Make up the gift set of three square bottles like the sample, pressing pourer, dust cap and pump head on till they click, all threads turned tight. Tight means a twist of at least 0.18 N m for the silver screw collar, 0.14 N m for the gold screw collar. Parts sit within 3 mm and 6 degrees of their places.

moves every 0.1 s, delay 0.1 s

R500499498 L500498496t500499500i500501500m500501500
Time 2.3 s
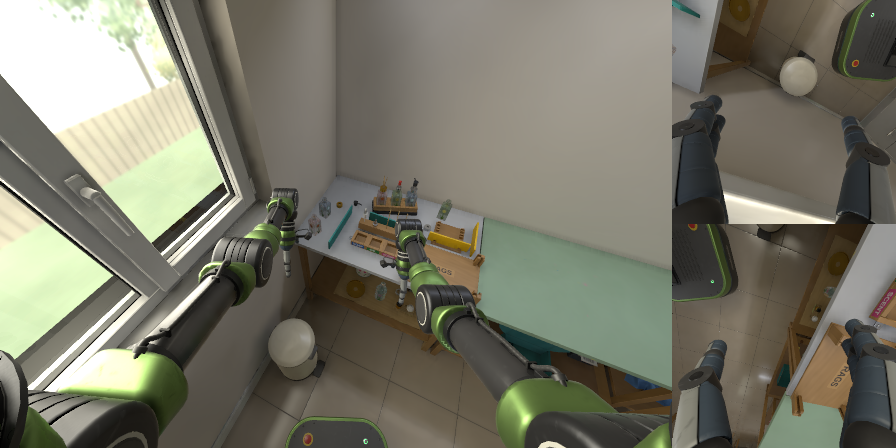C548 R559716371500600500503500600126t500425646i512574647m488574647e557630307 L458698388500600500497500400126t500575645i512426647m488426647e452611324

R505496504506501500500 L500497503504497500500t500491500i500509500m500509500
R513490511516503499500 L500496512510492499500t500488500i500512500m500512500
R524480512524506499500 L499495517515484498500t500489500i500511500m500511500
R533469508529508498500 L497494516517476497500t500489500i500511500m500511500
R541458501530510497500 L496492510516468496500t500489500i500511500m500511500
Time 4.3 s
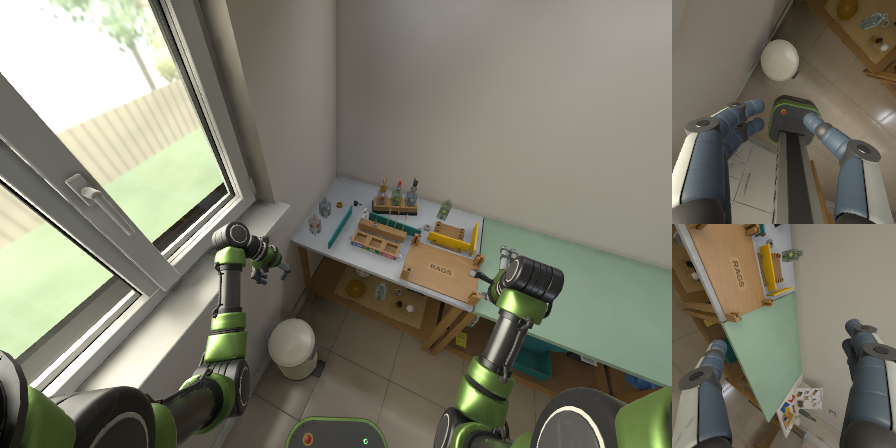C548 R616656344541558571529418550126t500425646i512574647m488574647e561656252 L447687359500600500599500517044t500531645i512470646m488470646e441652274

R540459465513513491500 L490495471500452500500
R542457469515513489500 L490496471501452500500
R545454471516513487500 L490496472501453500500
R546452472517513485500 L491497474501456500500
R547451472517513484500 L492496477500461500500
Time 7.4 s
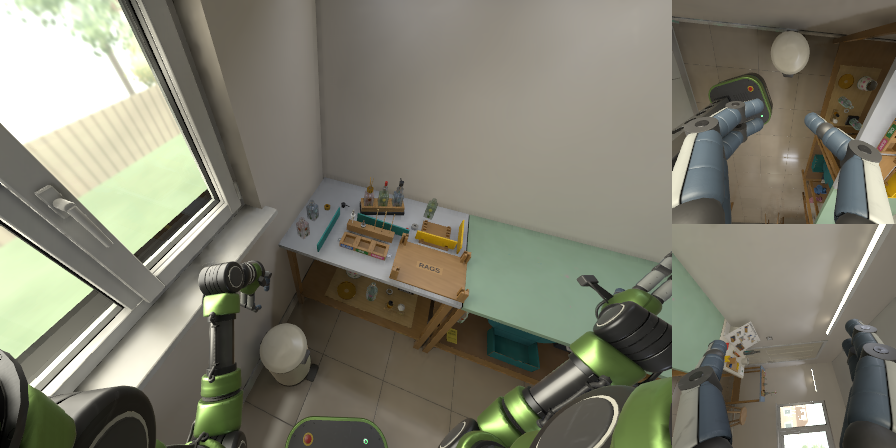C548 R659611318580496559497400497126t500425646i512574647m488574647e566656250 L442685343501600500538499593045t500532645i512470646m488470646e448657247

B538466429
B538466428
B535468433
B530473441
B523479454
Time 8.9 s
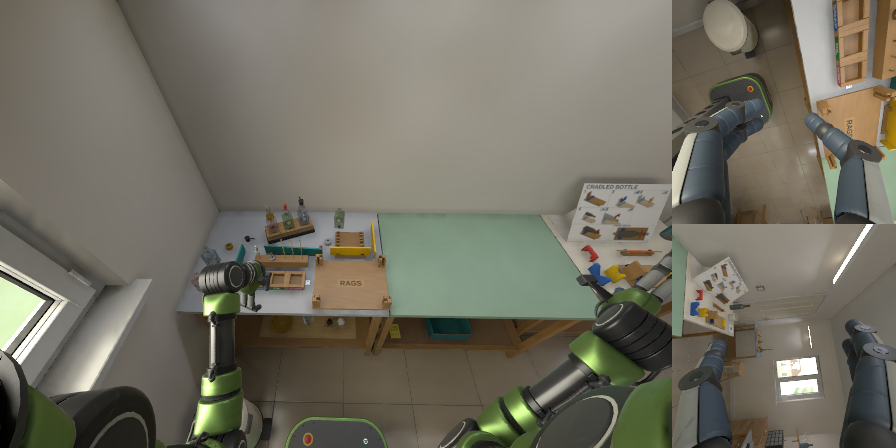C548 R659612318580496559497400498126t500425646i512574647m488574647e563656248 L441685343500600500538500593045t500532645i512470646m488470646e445657246

B559500501
B559500501
B557501501
B554501501
B550500501
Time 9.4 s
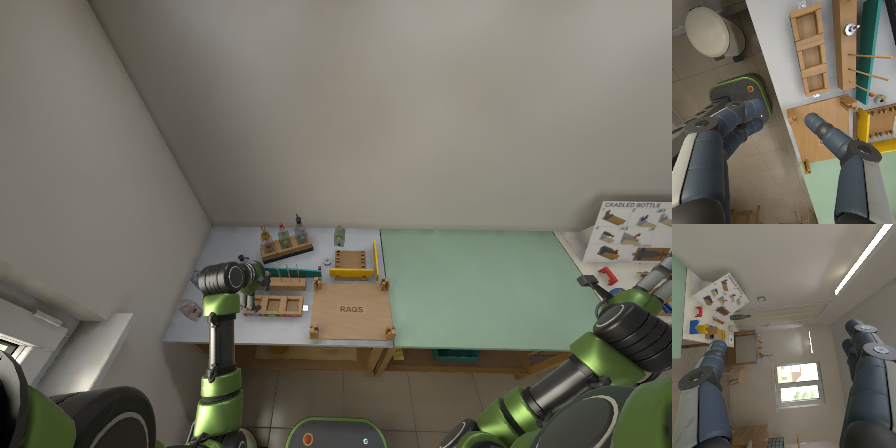C548 R659612318580496559497400498126t500425646i512574647m488574647e563656250 L441685342500600500538500593045t500532645i512470646m488470646e445657248

B543500501
B535500501
B526500500
B517500500
hold
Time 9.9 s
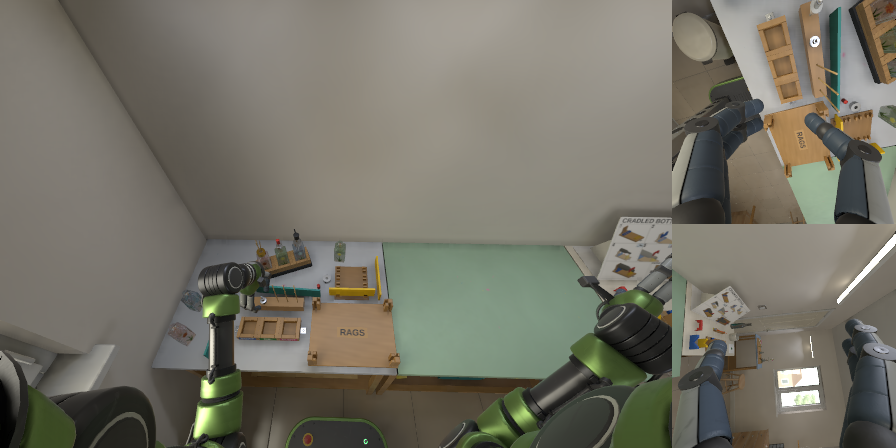C548 R658612316580496559497400498126t500425646i512574647m488574647e563656245 L441685341500600500538500593045t500532645i512470646m488470646e445657242

hold
hold
L485498497 B501500500
L470499499
L451504498
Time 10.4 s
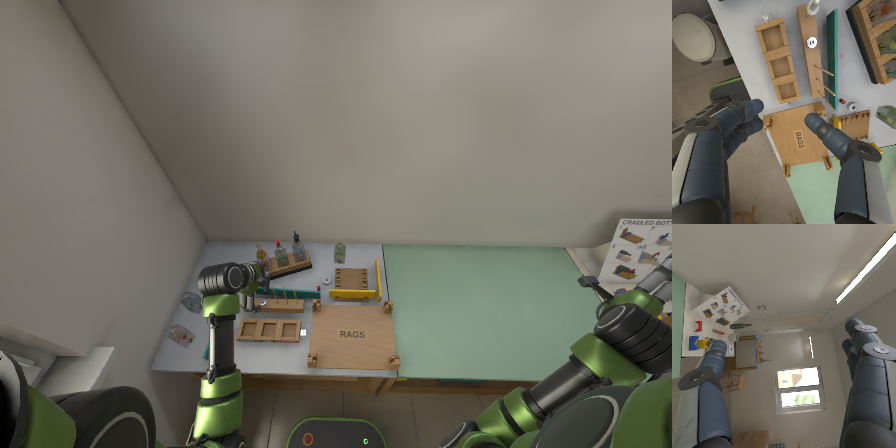C548 R659612317581496559497400497126t500425646i512574647m488574647e563656248 L441685342500600500538500593045t500532645i512470646m488470646e445657245

L439510496
L431515493
L428518491
L427520491
L427521492
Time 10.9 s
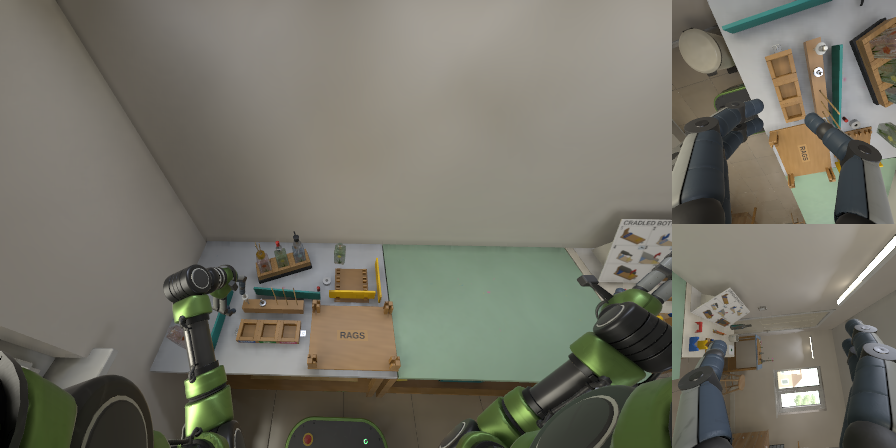C548 R659612317580496559497400498126t500425646i512574647m488574647e563656247 L418689340501600500538500593045t500532645i512470646m488470646e444657247

L428523493
L428523494
L428524493
L428524492
L428524492
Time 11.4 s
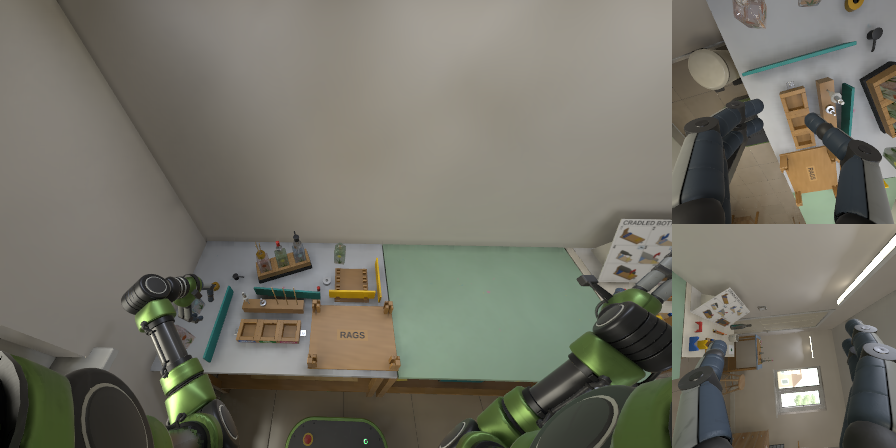C548 R659612318580496559497400498126t500425646i512574647m488574647e563656247 L390698338501600500538500593045t500532645i512470646m488470646e437656255

L429524492
L433522493
L439521493
L451517494
L463513495
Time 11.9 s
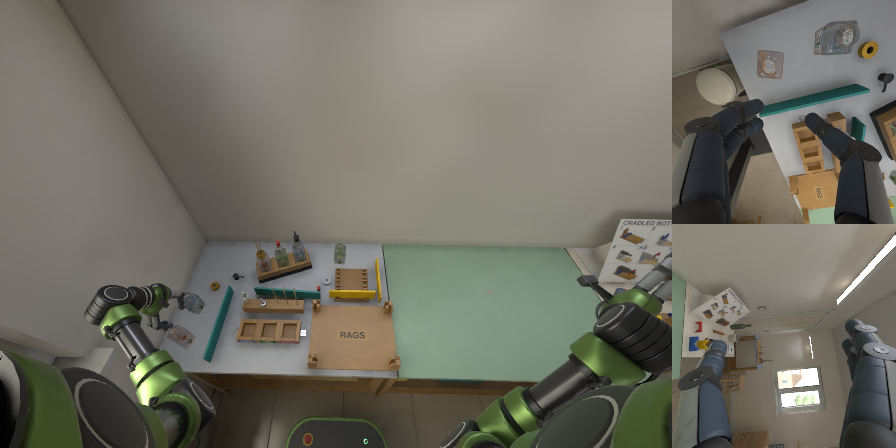C548 R659612317580496559497400498126t500425646i512574647m488574647e563656247 L364707336501600500538500593045t500532645i512470646m488470646e423652264

L477507497
hold
hold
hold
hold
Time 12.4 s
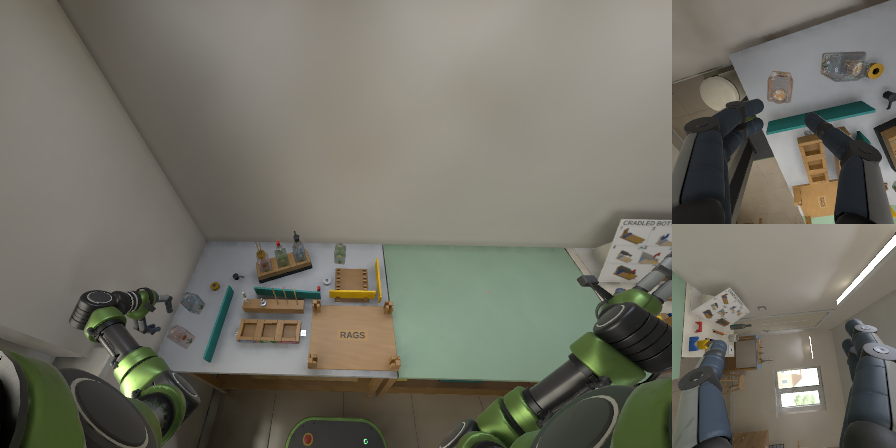C548 R659612317580496559497400498126t500425646i512574647m488574647e563656247 L354711335501600500538500593045t500532645i512470646m488470646e416649267

hold
hold
hold
hold
L502499499
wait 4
L500512497
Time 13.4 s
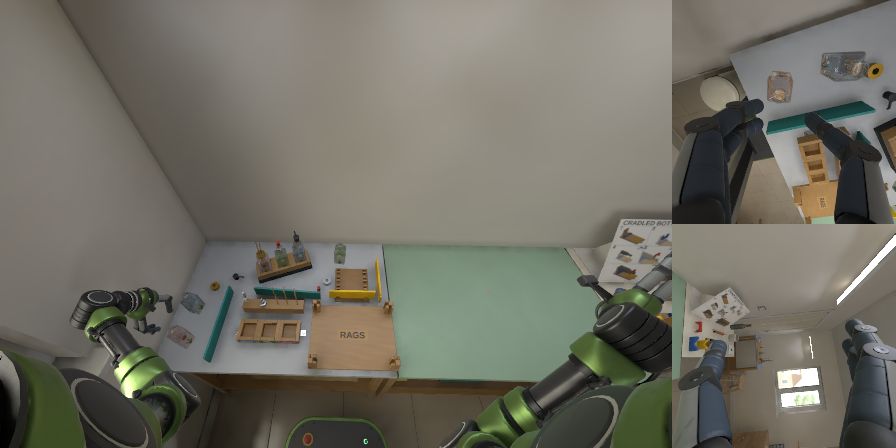C548 R659612317580496559497400498126t500425646i512574647m488574647e563656247 L354710335500600500538500593045t500532645i512470646m488470646e416649267

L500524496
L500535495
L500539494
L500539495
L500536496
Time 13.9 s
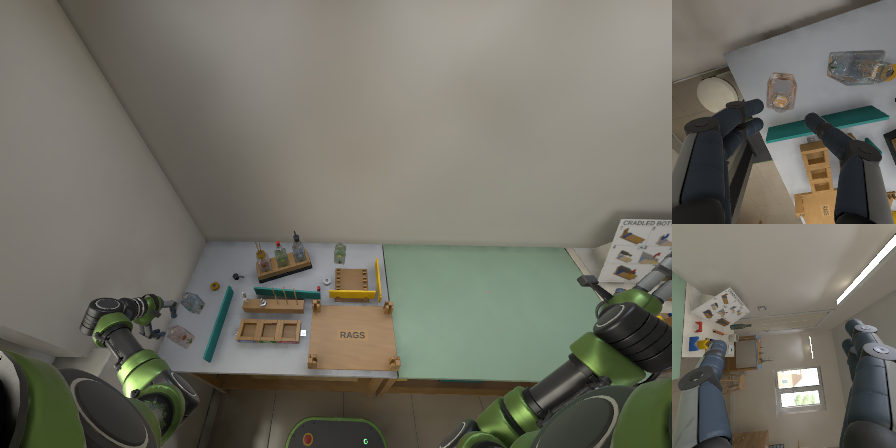C548 R659612317580496559497400498126t500425646i512574647m488574647e563656247 L354721333500600500538500593045t500532645i512470646m488470646e416649267

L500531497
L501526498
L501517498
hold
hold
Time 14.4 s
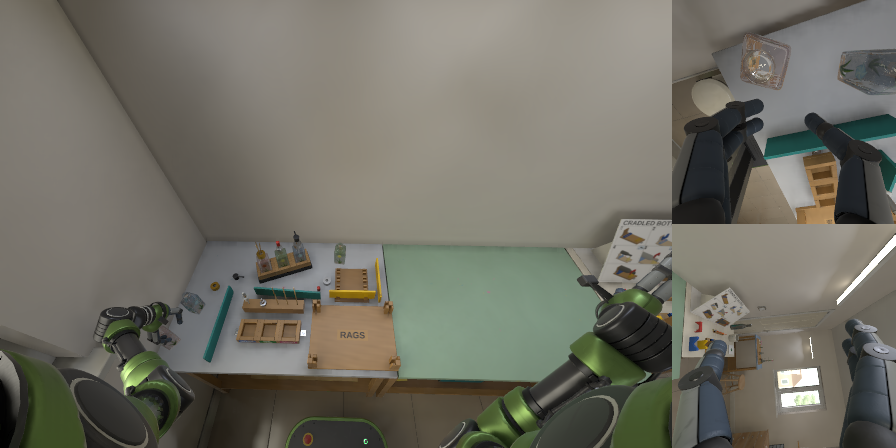C548 R659612317580496559497400498126t500425646i512574647m488574647e563656247 L354732333500600500538500593045t500532645i512470646m488470646e413648268

hold
hold
L500489499
L500477499
L500466500
L501463501
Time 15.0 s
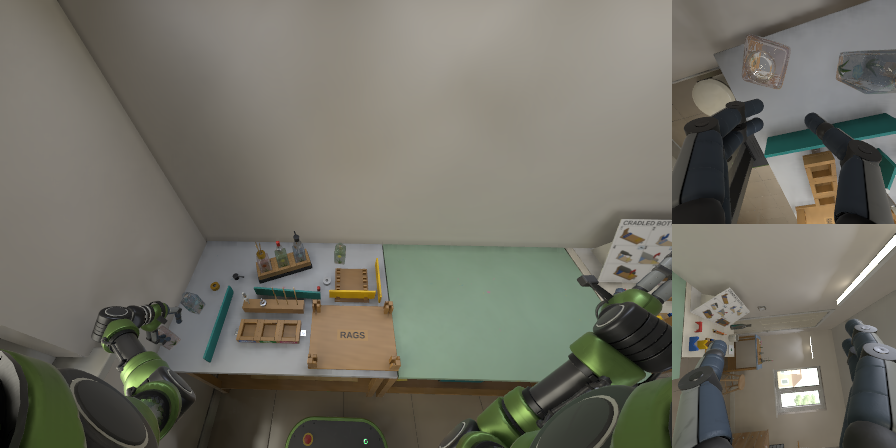C548 R659612317580496559497400498126t500425646i512574647m488574647e563656247 L354730333500600500538500593045t500532645i512470646m488470646e414648268

L502468505
L503475508
L502485508
hold
L501497501
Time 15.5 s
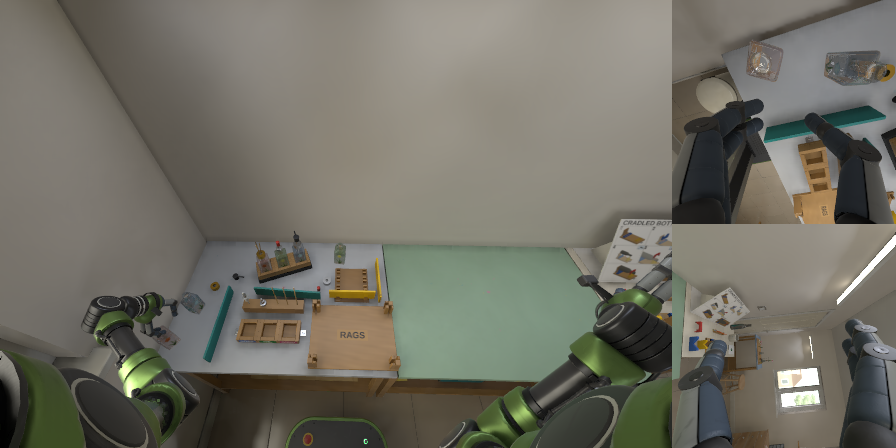C548 R659612317580496559497400498126t500425646i512574647m488574647e563656247 L354719335500600500538500593045t500532645i512470646m488470646e416649267

hold
hold
L501499499
B499500500
B496501500
B491502500
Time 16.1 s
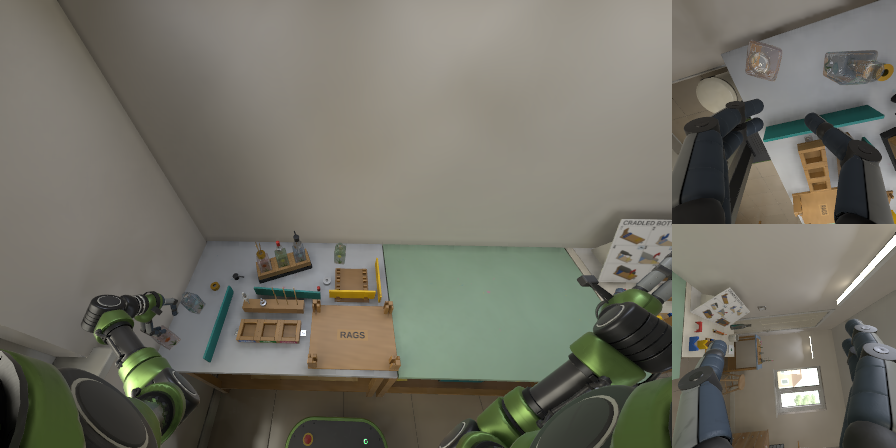C548 R659612317580496559497400498126t500425646i512574647m488574647e563656247 L355718335500600500538500593045t500532645i512470646m488470646e416649267

B491502500
hold
hold
hold
hold
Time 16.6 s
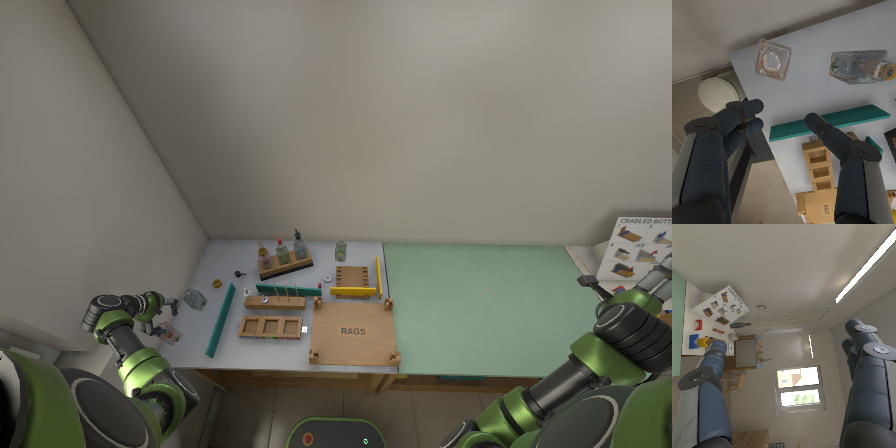C548 R659612318580496559497400497126t500425646i512574647m488574647e563656249 L355718336500600500538500593045t500532645i512470646m488470646e416649269

hold
hold
hold
hold
hold
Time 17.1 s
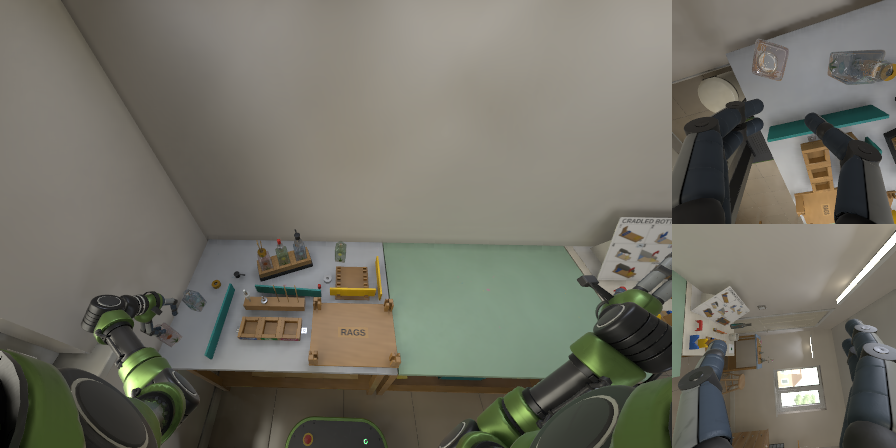C548 R659612317580496559497400498126t500425646i512574647m488574647e563656247 L355718335500600500538500593045t500532645i512470646m488470646e416649267

hold
hold
R501502499 L501502499
R501507498e500508500 L500507498e500508500
R500514497e500514500 L500513498e500514500
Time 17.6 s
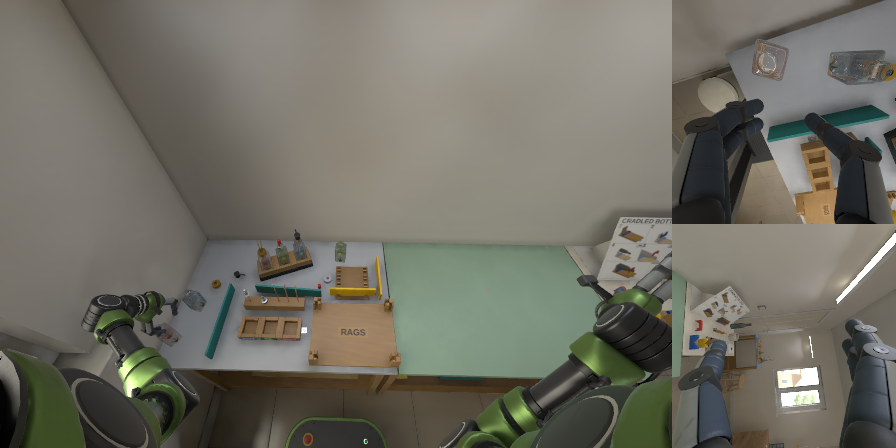C548 R659612317580496559497400498126t500425646i512574647m488574647e563656247 L355718335500600500538500593045t500532645i512470646m488470646e416649267

R500516498e501518501 L500515498e500518500
R500512499 L501511499
hold
R501502499
hold
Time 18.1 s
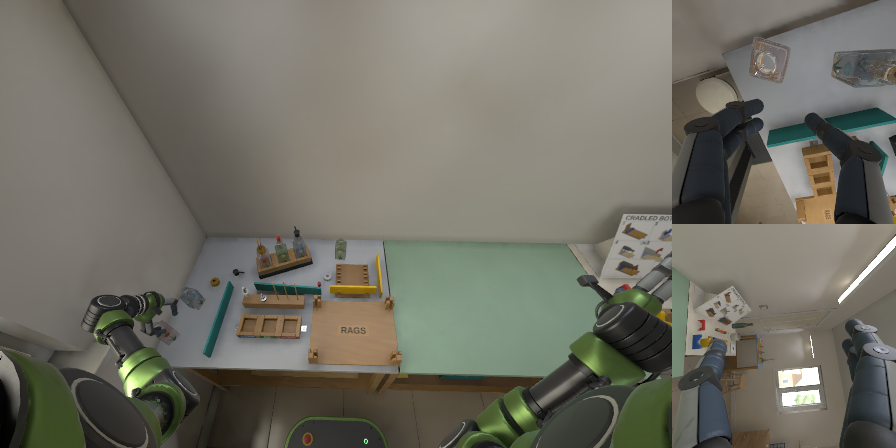C548 R659612317580496559497400498126t500425646i512574647m488574647e563656247 L355718335500600500538500593045t500532645i512470646m488470646e416649267

L500499499
hold
hold
L498495498499508506500
L495492497497517513500
L492489497495527520500
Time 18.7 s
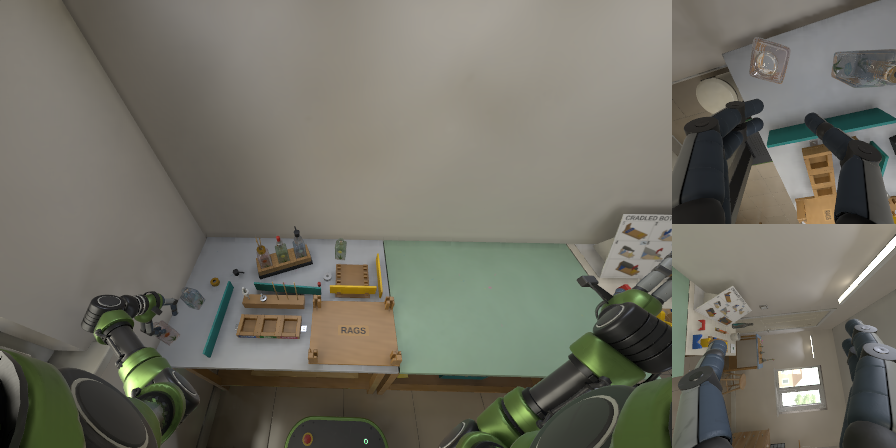C548 R659612317580496559497400498126t500425646i512574647m488574647e563656247 L355718335500600500538500593045t500532645i512470646m488470646e416649267

L491489498494533523500
L491490499493538524500
L491490501492540524500
L492489504491542523500
L493488507491543522500
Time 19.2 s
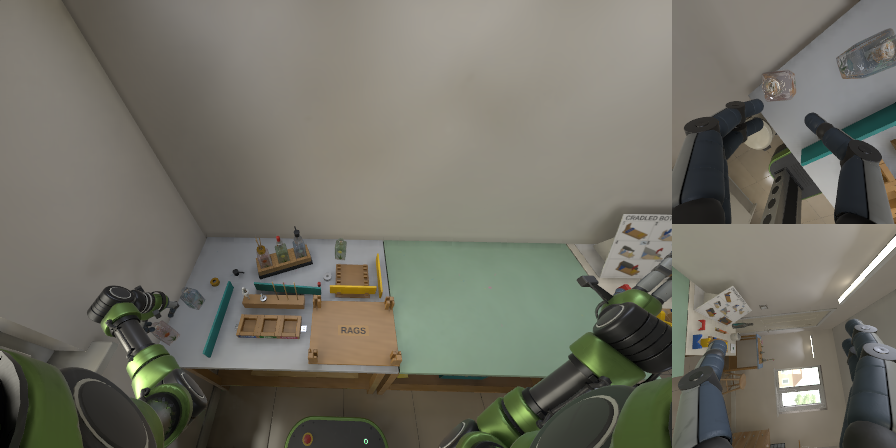C548 R659612317580496559497400498126t500425646i512574647m488574647e563656247 L350714335470595499570523567045t500532645i512470646m488470646e420650267

L494489508490543520500
L496489510490544518500
L497489511489544516500
L498489512488545514500
L498490512487545512500
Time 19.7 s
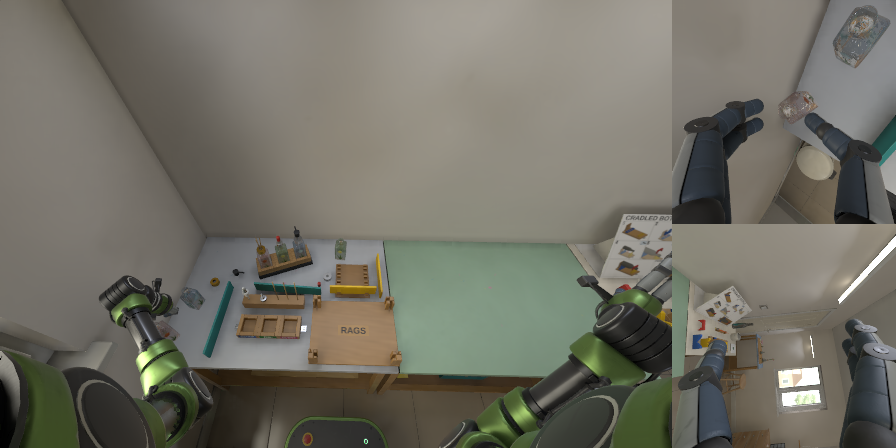C548 R659612317580496559497400498126t500425646i512574647m488574647e563656247 L347710338448585512585550515045t500532645i512470646m488470646e422651268

L499491511486546511500
L499492510485546509500
L499492509484546507500
L499493507483545504500
L499495504482545502500
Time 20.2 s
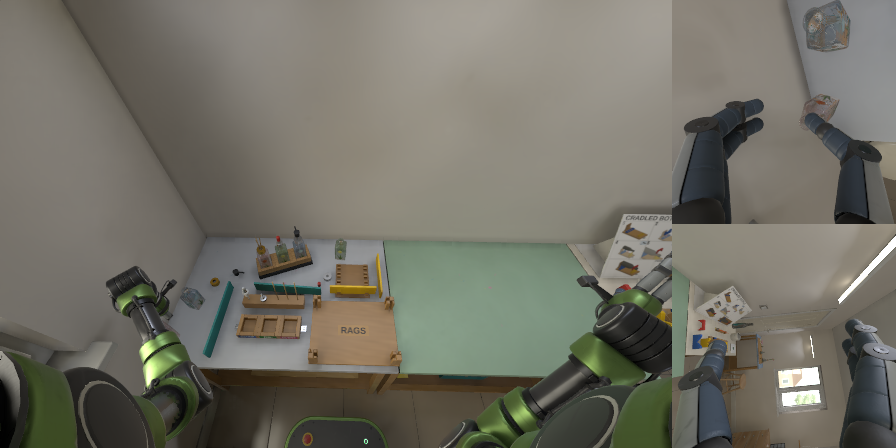C548 R659612317580496559497400498126t500425646i512574647m488574647e563656247 L347707343448581528571559461045t500532645i512470646m488470646e421650271

L497496501481545500500
L496496498480544499500
L494495494479544497500
L493494490477543495500
L491493486476542493500
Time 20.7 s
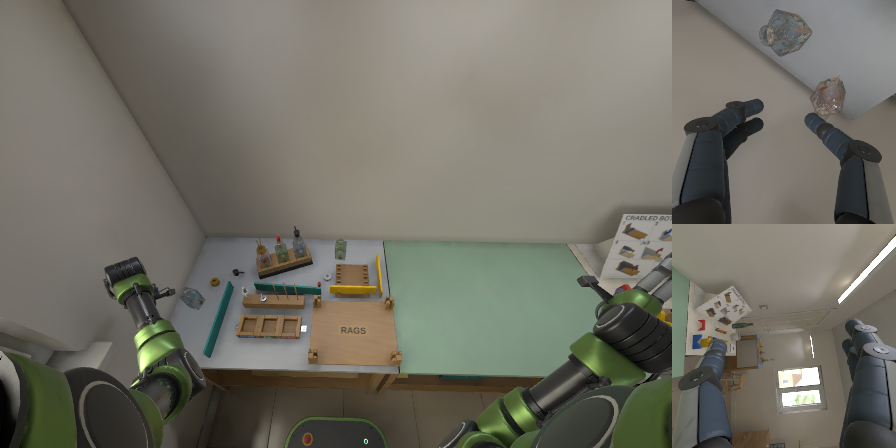C548 R659612317580496559497400498126t500425646i512574647m488574647e563656247 L346705344468589533527542413045t500532645i512470646m488470646e417646277

L490492483475540491500
L489490481475537490500
L488488480476533489500
L490489481480526491500
L492490484485519492500
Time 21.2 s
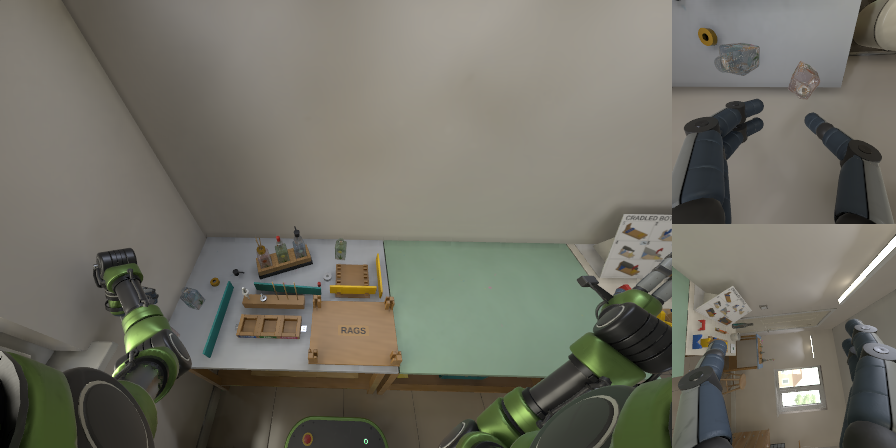C548 R659612317580496559497400498126t500425646i512574647m488574647e563656247 L342703338492599513479511403045t500532645i512470646m488470646e409640284

L495493489490512495500
hold
hold
hold
hold
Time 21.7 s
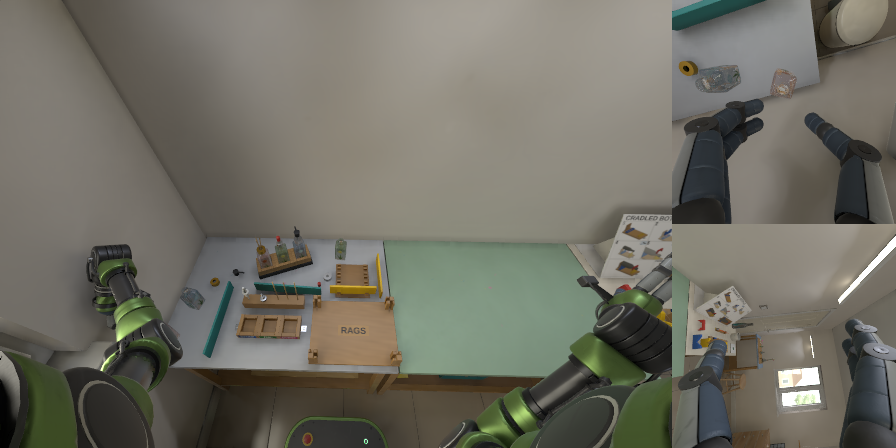C548 R659612317580496559497400498126t500425646i512574647m488574647e563656247 L340700334501600500463500407045t500532645i512470646m488470646e405636288

hold
R501502499 L501501500
R501508499e501509501 L501508499e500509500
R501518499e501518501 L501517499e500518500
R500527498e499526500 L501527499e500526500
R500533499e497529498 L500533499e500529501
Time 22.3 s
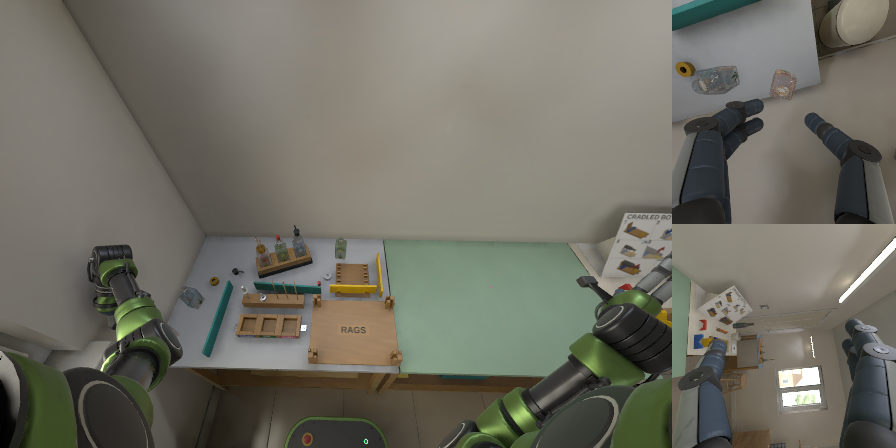C548 R659613317580496559497400498126t500425646i512574647m488574647e563655247 L340701334500600500463500407045t500532645i512470646m488470646e405635288

R500534499e497530498 L500533499e500529501
R501532499e498530499 L500531499e500529500
R501528498e501529501 L501527499e500529500
R501521498e505527504 L501520499e501528500
hold
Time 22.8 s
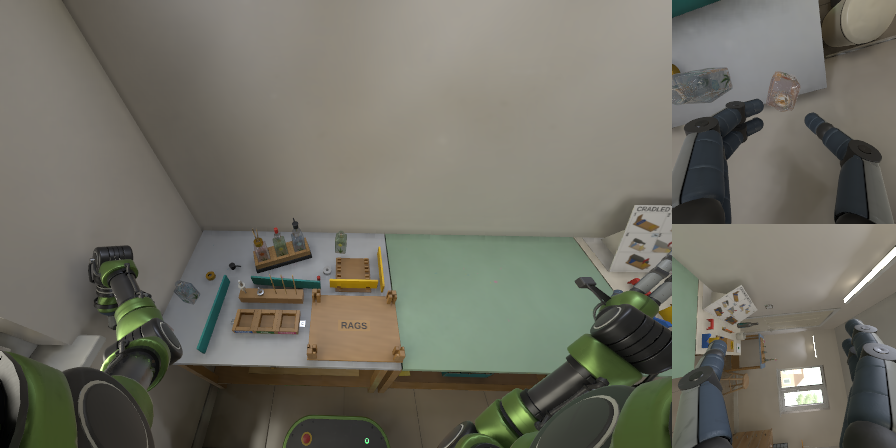C548 R659614317580496559497400498126t500425646i512574647m488574647e562655246 L340702334500600500463500407045t500532645i512470646m488470646e405635288

hold
hold
hold
L501508498
L502515498
